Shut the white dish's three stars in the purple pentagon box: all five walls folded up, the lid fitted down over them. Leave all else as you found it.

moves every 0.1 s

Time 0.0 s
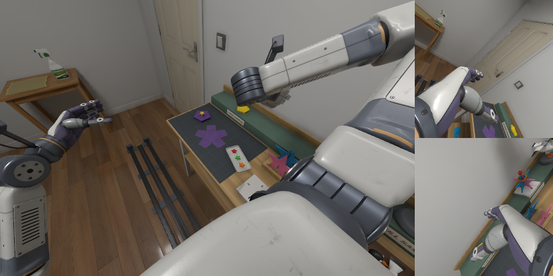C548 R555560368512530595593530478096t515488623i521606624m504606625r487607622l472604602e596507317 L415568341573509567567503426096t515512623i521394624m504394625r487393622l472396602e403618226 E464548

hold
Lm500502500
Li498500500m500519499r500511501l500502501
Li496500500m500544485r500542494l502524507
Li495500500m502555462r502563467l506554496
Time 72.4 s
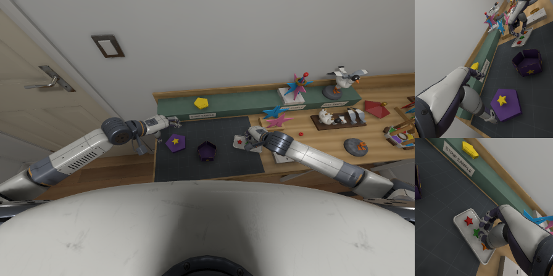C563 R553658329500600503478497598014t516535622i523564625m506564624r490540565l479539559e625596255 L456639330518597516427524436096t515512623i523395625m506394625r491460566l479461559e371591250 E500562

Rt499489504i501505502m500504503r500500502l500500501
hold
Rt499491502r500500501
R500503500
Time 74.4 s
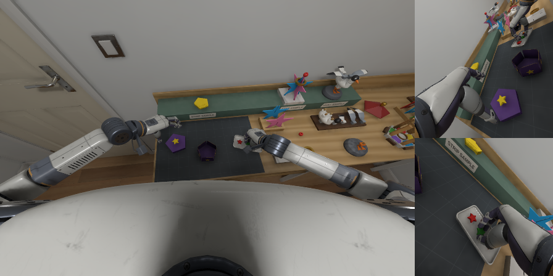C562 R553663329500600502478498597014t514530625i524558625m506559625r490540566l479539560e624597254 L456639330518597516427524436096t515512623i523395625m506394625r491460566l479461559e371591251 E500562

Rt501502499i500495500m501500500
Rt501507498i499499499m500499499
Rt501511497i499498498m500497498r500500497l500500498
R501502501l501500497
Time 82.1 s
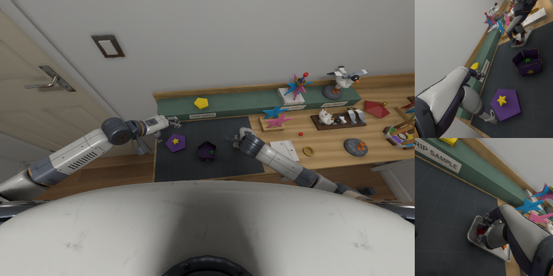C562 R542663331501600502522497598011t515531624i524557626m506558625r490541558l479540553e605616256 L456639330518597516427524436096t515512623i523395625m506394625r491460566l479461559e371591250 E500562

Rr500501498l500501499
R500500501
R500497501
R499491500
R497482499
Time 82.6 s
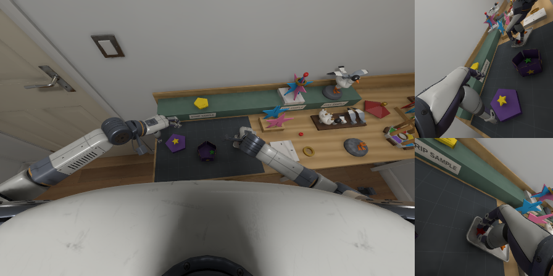C563 R542661331501600502522498598011t515531624i525557626m506558625r490542557l478541552e604616256 L456639330518597516427524436096t515512623i523395625m506394625r491460566l479461559e371591250 E500562

R493471497500499500500
R487461495500497500500
R481465492500492500500e498498514
R475478490500486500500
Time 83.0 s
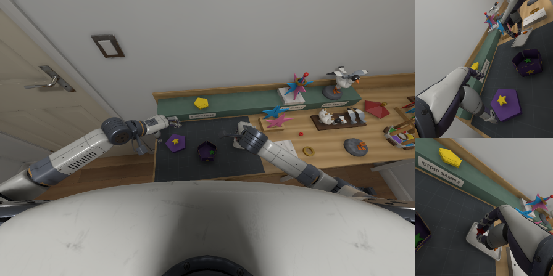C563 R536647328500600503514497599011t515531624i525557626m506558625r490542557l478541552e603616260 L456639330518597516427524436096t515512623i523395625m506394625r491460566l479461559e371591250 E500562

R473492488500482500500
R471498488500481500500
R472500488500481500500
R471500489500481500500
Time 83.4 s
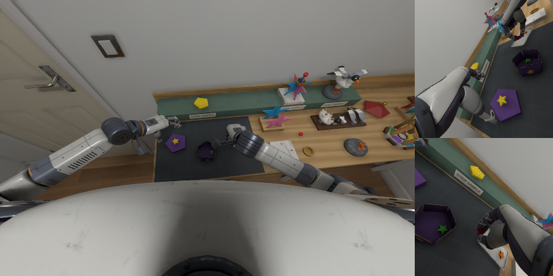C563 R525646324500600503488497599011t515531624i525557626m506558625r490542557l478541552e602616263 L456639330518597516427524436096t515512623i523395625m506394625r491460566l479461559e371591250 E500562

R471500489499481501500
R471500489499481501500
R473500489500481500500
R473500488500481500500t502508498i498494498e496498512
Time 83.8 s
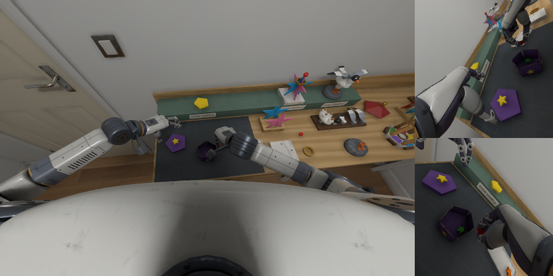C563 R513646319500600502462498592011t515531624i524557626m506558625r490542557l478541552e600616266 L456639330518597516427524436096t515512623i523395625m506394625r491460566l479461559e371591250 E500562

R473500488500481501500
R473500489500481501500
R476501491500484500500
R482500493500488500500
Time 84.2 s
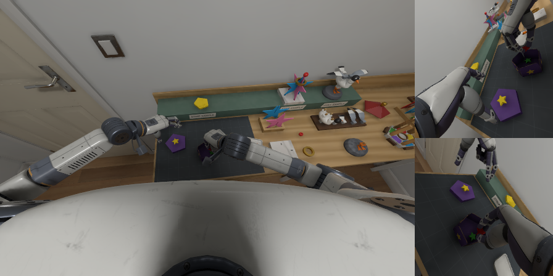C563 R503646315499600502441498580011t515531624i524557626m506558625r490542557l478541552e597616271 L456639330518597516427524436096t515512623i523395625m506394625r491460566l479461559e371591250 E500562

R489500496500493500500
R496500498
hold
hold
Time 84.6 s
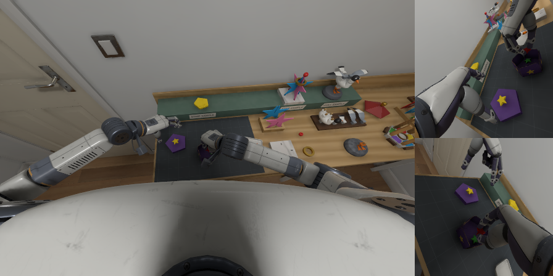C563 R501646314499600502437497578011t515531624i524557626m506558625r490542557l478541552e596616273 L456639330518597516427524436096t515512623i523395625m506394625r491460566l479461559e371591250 E500562

R499510500500499501500
R499519499
R500527499500499500500
R500527500
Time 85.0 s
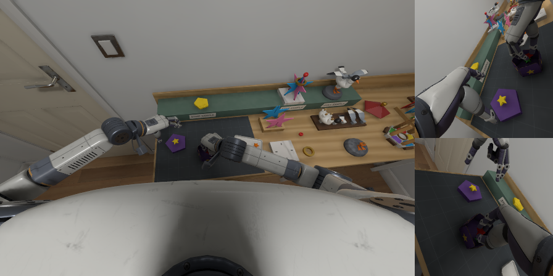C563 R501654314498600502436497577011t515531624i524557626m506558625r490542557l478541552e596617270 L456639330518597516427524436096t515512623i523395625m506394625r491460566l479461559e371591250 E500562

R500526500
R500522500
R500513500
hold
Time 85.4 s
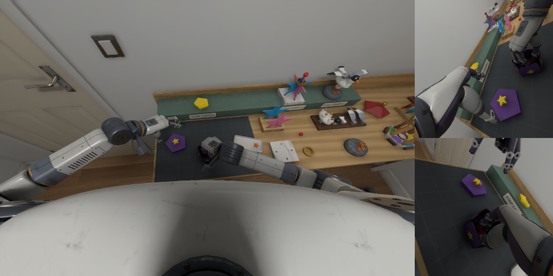C563 R500661314498600502436497577011t515531624i524557626m506558625r490542557l478541552e596618267 L456639330518597516427524436096t515512623i523395625m506394625r491460566l479461559e371591250 E500562

hold
Rt500508498
hold
Rt500504499i500497499m500499500
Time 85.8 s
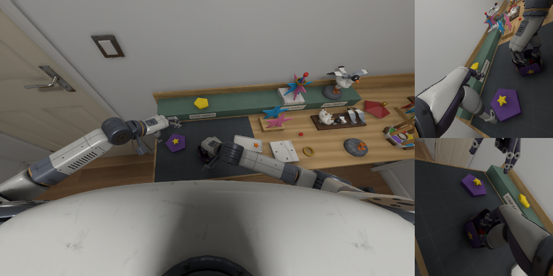C563 R500661314498600502436497577011t514531624i524557626m506558625r490542557l478541552e596618267 L456639330518597516427524436096t515512623i523395625m506394625r491460566l479461559e371591250 E500562

Rt501500500i500501500m500499500
Rt501498500i500503500m500502500
Rt501496500i500504500m500504500
Rt500497500i500504500m500505500r500500501
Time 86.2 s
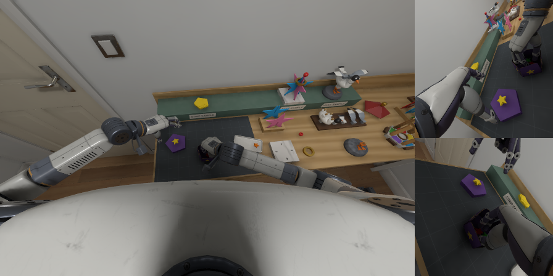C563 R500661314498600502436497577017t515528624i524560626m506561625r490542557l478541552e596618267 L456639330518597516427524436096t515512623i523395625m506394625r491460566l479461559e371591250 E500562

Rt500501500i500505500r500500502l500500502
Rr500497504l500499503
Ri500502499r500499506l500499503
Ri500500499r500500504
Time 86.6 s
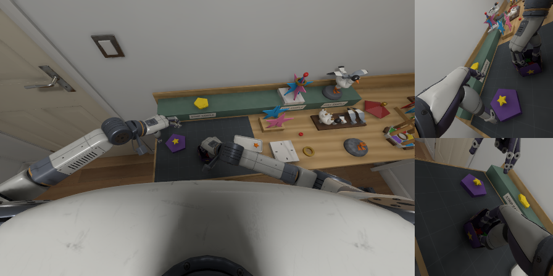C563 R500661314498600502436497577019t515530624i524564626m506563625r490540563l478540555e596618267 L456639330518597516427524436096t515512623i523395625m506394625r491460566l479461559e371591250 E500562

R500499500r500501503l500500502
R500493500r500500502
R500484500r500500502l500500502e502496508
R502473501
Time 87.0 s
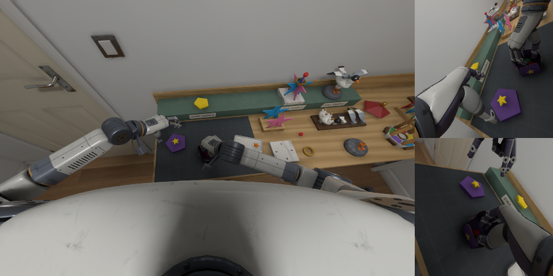C563 R501657314498600502436497577018t515530624i524563625m506563625r490541565l478540558e596617268 L456639330518597516427524436096t515512623i523395625m506394625r491460566l479461559e371591250 E500562

R505463501r500500501l501500501
R517465504l501500501
R533480507
R546496509l500499501
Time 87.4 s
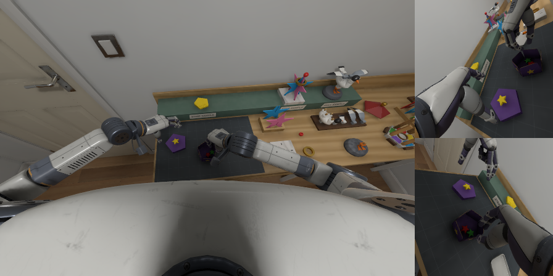C563 R510646316498600503436497577018t515530624i524563625m506563625r490541566l479540559e603612271 L456639330518597516427524436096t515512623i523395625m506394625r491460566l479461559e371591250 E500562

R550501510499501500500
R551502510
R551502511
R550502510
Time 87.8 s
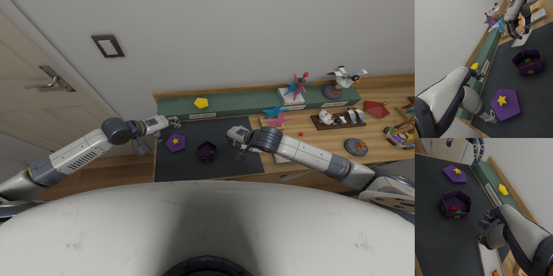C563 R530647320498600502437498577018t515530624i524563625m506563625r490541566l478539559e619599264 L456639330518597516427524436096t515512623i523395625m506394625r491460566l479461559e371591250 E500562

R550502511500501500500
R550504510
R551506511500501500500
R547512509
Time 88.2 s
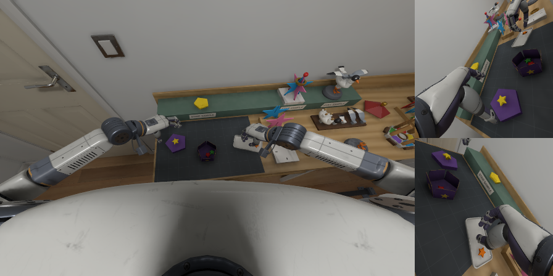C563 R551648324498600502438497578018t515530624i524563625m506563625r490541566l478539559e631584257 L456639330518597516427524436096t515512623i523395625m506394625r491460566l479461559e371591250 E500562

R542520509
R533524506
R522520505
R513513503
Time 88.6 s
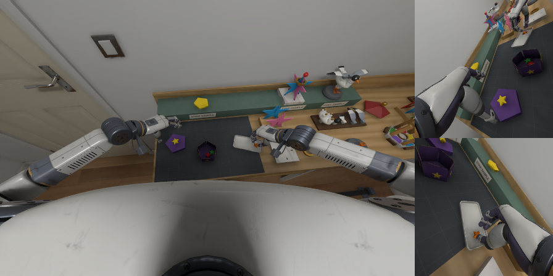C563 R563657327498600502438497578018t515530624i524563625m506563625r490541566l478539559e634578254 L456639330518597516427524436096t515512623i523395625m506394625r491460566l479461559e371591250 E500562

hold
R501502500
hold
hold
R500505498500501500500t500497500i500503500m500503500
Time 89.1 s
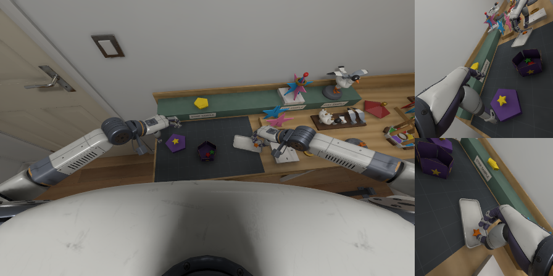C563 R564658327498600502438498578018t515530624i524563625m506563625r490541566l478539559e634578254 L456639330518597516427524436096t515512623i523395625m506394625r491460566l479461559e371591250 E500562

R501509497
R501512498500501500500m500503500e499503501
R501510499
R500508500
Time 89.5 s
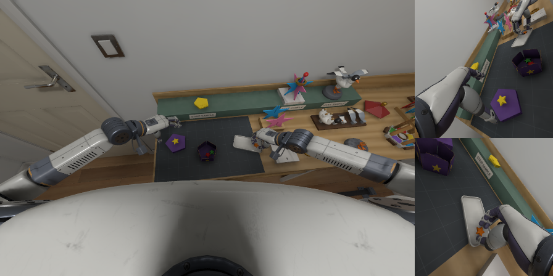C563 R564661326498600502439497579024t515527624i524566625m506567625r490541566l478539559e634579254 L456639330518597516427524436096t515512623i523395625m506394625r491460566l479461559e371591250 E500562

R500506500
R500504500
hold
hold
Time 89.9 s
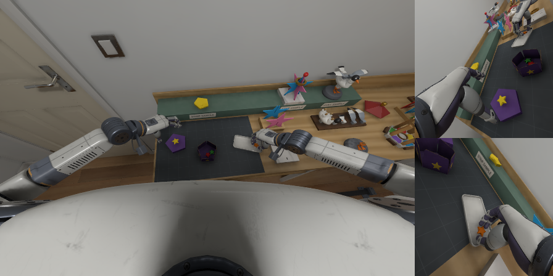C562 R564663326498600502439498579024t515527624i524566625m506567625r490541566l478539559e633580255 L456639330518597516427524436096t515512623i523395625m506394625r491460566l479461559e371591251 E500562

hold
Rt500505500i500495500m500495500
hold
Rt500505500i500495500m500494500
Rt500505500i500495500m500494500
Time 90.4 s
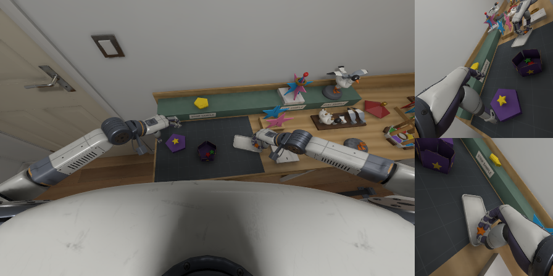C562 R564663326499600502439498579015t515531625i524561625m506561626r490541566l478539559e633580255 L456639330518597516427524436096t515512623i523395625m506394625r491460566l479461559e371591251 E500562

Rt500505500i500495500m500494500
Rt500500499i500495500m500499500
Rt500504498i499499499m500498498
Rt501509498i499498499m500497498r500500497l501501498
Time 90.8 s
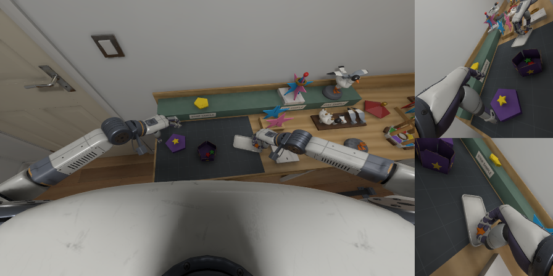C562 R564663326498600502439498579013t515531624i524558625m507559625r490541566l478539559e633580255 L456639330518597516427524436096t515512623i523395625m506394625r491460566l479461559e371591250 E500562

Rt501509498i499499499
Rr500500497l501500497
Ri499497499r500500497l500500498
Rl500500498
Rr500500497l500500498
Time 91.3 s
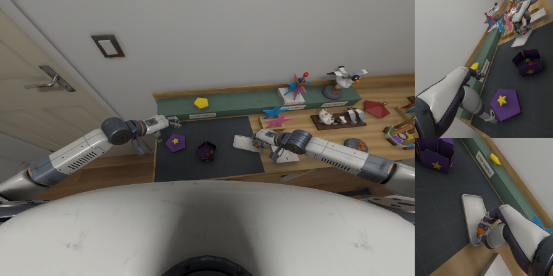C562 R564663326499600502439498579012t515533624i524559625m507559625r490540561l479540555e633580255 L456639330518597516427524436096t515512623i523395625m506394625r491460566l479461559e371591251 E500562

hold
Rr500501497l500501498
hold
R500500500
R500497500
R498491500
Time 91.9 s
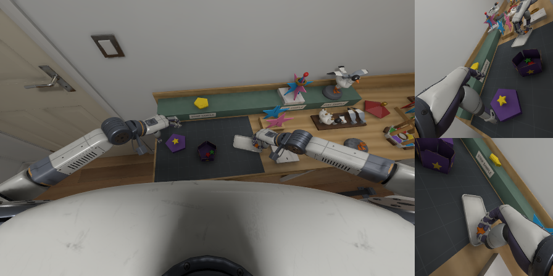C563 R564663326498600502439498579012t515533624i524559625m507559625r490541558l478541553e633580254 L456639330518597516427524436096t515512623i523395625m506394625r491460566l479461559e371591250 E500562

R495482499t500507498r499501499l500501499
R490472498
R483463497
R471465495
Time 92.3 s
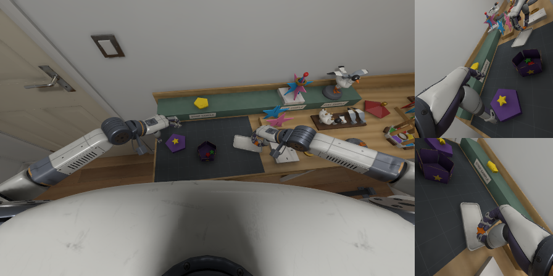C562 R560652325498600502439497579011t515533624i524559625m507559625r490542557l478542552e635577254 L456639330518597516427524436096t515512623i523395625m506394625r491460566l479461559e371591250 E500562

R459477492
R451490491500499500500
R448497490
R447500490500499500500
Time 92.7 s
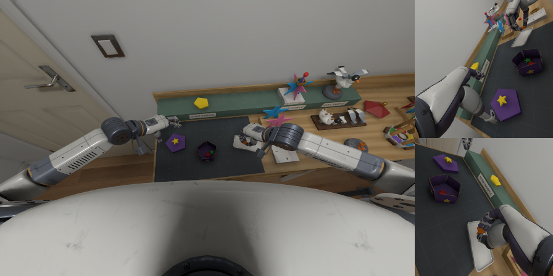C563 R542646322498600502438497578011t515533624i524559625m507559625r490542557l478542552e628588259 L456639330518597516427524436096t515512623i523395625m506394625r491460566l479461559e371591250 E500562

R447500490500499500500
R447500490
R447500489500499500500e460536520
R448500490500499500500
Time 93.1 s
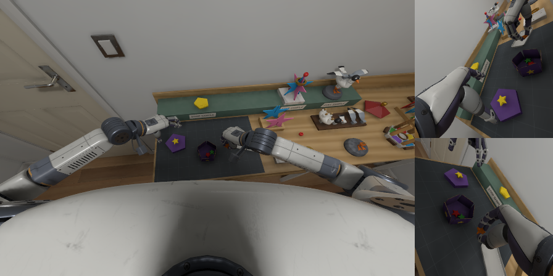C563 R520646317498600502437498578011t515533624i524559625m507559625r490542557l478542552e614604267 L456639330518597516427524436096t515512623i523395625m506394625r491460566l479461559e371591250 E500562

R450500491
R457500491500499500500
R468500493
R480500496
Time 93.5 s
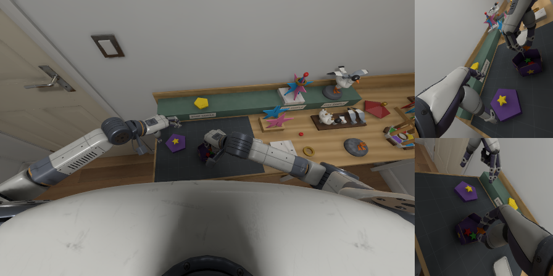C563 R503646314499600502436498577011t515533624i524559625m507559625r490542557l478542552e598615272 L456639330518597516427524436096t515512623i523395625m506394625r491460566l479461559e371591250 E500562

hold
hold
hold
hold
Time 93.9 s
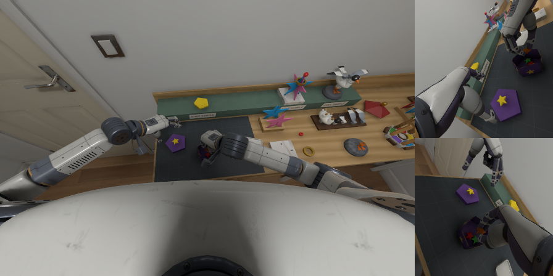C563 R500646314499600502436497577011t515533624i524559625m507559625r490542557l478542552e596616273 L456639330518597516427524436096t515512623i523395625m506394625r491460566l479461559e371591250 E500562

R500508501
R501517501
R502524500
R501525500
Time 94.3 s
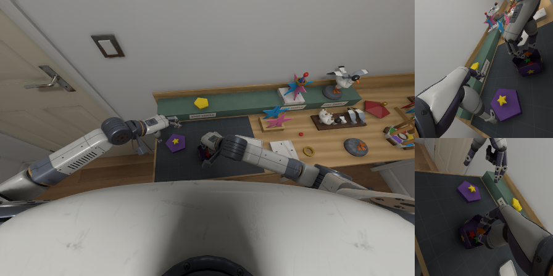C563 R501652314499600502436498577011t515533624i524559625m507559625r490542557l478542552e596616271 L456639330518597516427524436096t515512623i523395625m506394625r491460566l479461559e371591250 E500562

R500523500
R500519500
R500510500
R500504500
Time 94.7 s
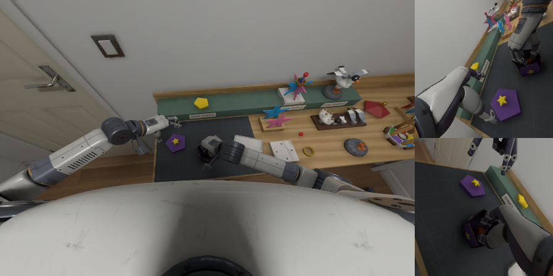C563 R501659314499600502436498577011t515533624i524559625m507559625r490542557l478542552e596618268 L456639330518597516427524436096t515512623i523395625m506394625r491460566l479461559e371591250 E500562

hold
hold
hold
Rt500503499i500498499m500498499 L501501500499500501500t500489501i500512501m500512500
Rt501500500i500499500m500499500 L501502500499500502500
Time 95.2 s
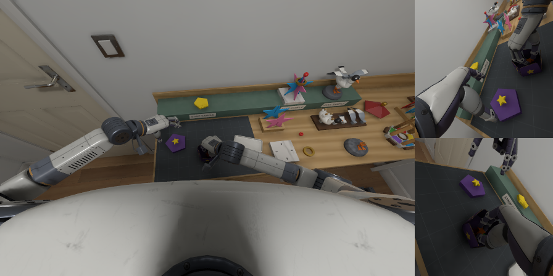C563 R501659314499600502436497577012t515532624i524559625m507559625r490542557l478542552e596618268 L456639330517597515427523436089t515506624i523403626m506400625r491460566l479461559e371592251 E500562

R500499500t500498500i500502500m500502500 L502503500498500503500t500486501i500511500m500512500
R500497500t500496500i500505500m500504500 L503504501497500503500t500488500i500509499m500512500
R500487500t500497500i500504500m500504500 L503506501496500504500t500488500i500510500m500512500
R501477501t500499500i500503500m500504500r500500502l500500502e503494510 L503507500496500505500t500488500i500511500m500512500
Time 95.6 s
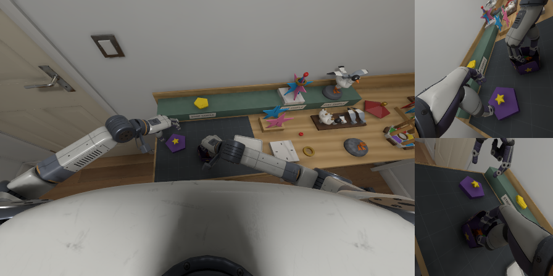C563 R501656314498600502436497577020t515529624i524563625m507563626r490542557l478542552e596617268 L457641330512599511426516435060t515491624i523416626m506416625r491460566l479461559e373594253 E500562

R505469508497498502500l500498504 L504507500495500505500t500489500i500512500m500512500
R510470515494495504500i500501500r500498506l500499503 L505508501495500505500t500501500i501500500m500501500
R516482525491492507500l501498504 L505508501495500506500t501489499i500505500m500505499r500500499l500500499
R520497532489490509500r500501503 L505509501495500506500t500497500i500504500m500504500r499500500l500500501
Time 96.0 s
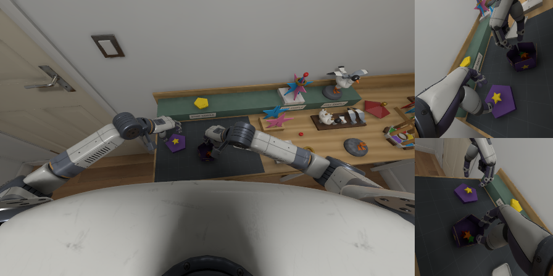C563 R505647320492599493430500572021t515529624i524564625m507565625r490540563l478540557e602610276 L458644330505600504425506434043t515481624i524423626m506423625r490460565l479461559e376598257 E500562

R523505537487489510500r500500502l501499503 L504510501496499505500t500496500l500500501
R524505538487489510500r500500502 L502512500497499504500t500490498i500506499m500505499l501500500
R523505537488489510500 L501511500498500502500t502474493i499513497m500512496r500500497l501500497
R521505535488490510500r500500502 L500511500t500501500i500499500m500499500r501500500l501500500
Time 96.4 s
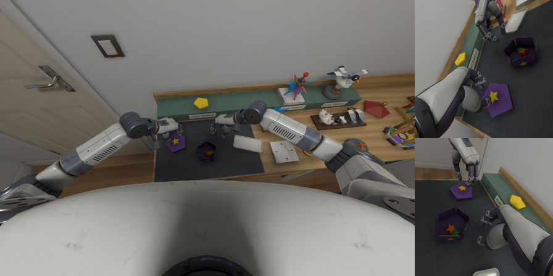C563 R514649335482595474420501560021t515529624i524564625m507565625r490541565l479539559e607601283 L459649330500600500425500434015t516464621i523434624m506434623r490460564l479461558e379601259 E500562

R516504527490492508500 L500509500i500495501m500496502r500500501l500500501
R510502518493494506500 L500507500r500500502
R505501509497496503500
hold
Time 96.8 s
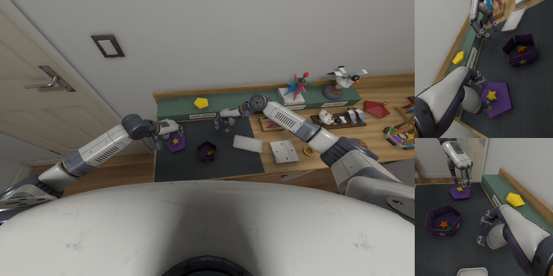C563 R518650341477591464416500554021t515529624i524564625m507565625r490541566l479539559e605600287 L459651330500600500425500434037t515479624i523427625m506427625r490460566l479461560e380602259 E500562

hold
hold
L500500500
L500503500
L500507500
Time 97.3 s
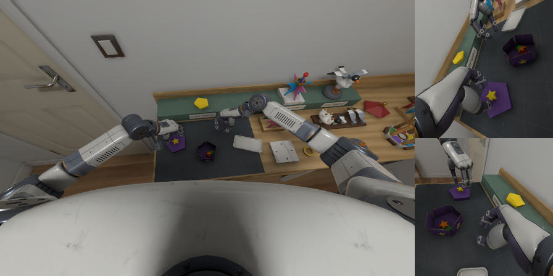C563 R518650341478591465416500554021t515529624i524564625m507565625r490541566l479539559e605600287 L459652330500600500425500434037t515479624i523427625m506427626r490460566l479461560e380602259 E500562

L500511499500501500500
L500513500
L500514500
L500511500
